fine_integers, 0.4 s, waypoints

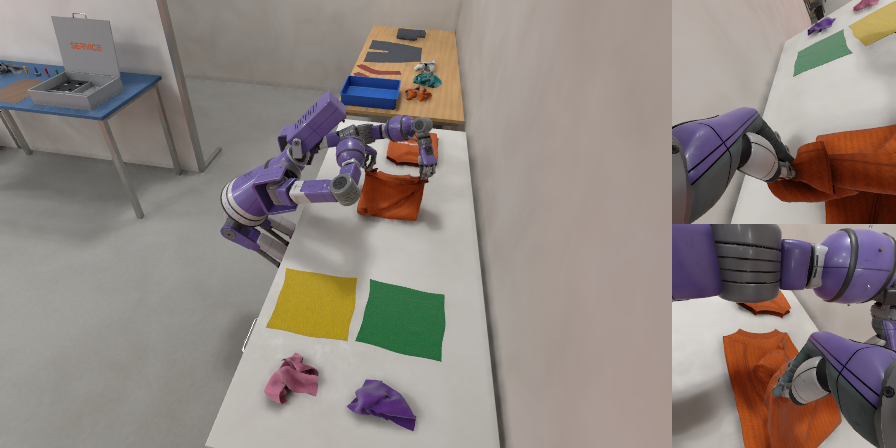R 430 69 978, -1 0 -100, 77 64 -1, 0, tips 11 49 122, 20 42 122, 7 57 129, -13 47 122. L 691 48 970, 0 0 -100, -42 91 0, 0, tips 15 -38 126, 21 -54 126, 9 -53 127, -13 -48 122. Base. Camera 512 -1461 1956, -10 75 -66, 99 15 2
42953,6894,97793,-13316,-28377,45,0,1119,4930,12184,2036,4150,12228,701,5705,12905,-1257,4650,12189,69137,4807,97049,-6717,30687,9,0,1525,-3824,12594,2100,-5361,12601,884,-5260,12697,-1296,-4774,12169,0,0,0

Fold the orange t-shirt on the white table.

42987,6919,97778,-13317,-28373,53,13,1927,7793,10475,1847,2778,11446,489,3759,11945,-1256,4644,12188,69150,4813,97009,-6718,30688,13,0,2014,-8003,10408,1922,-3066,11461,469,-3773,11870,-1264,-4688,12206,243,4574,-20
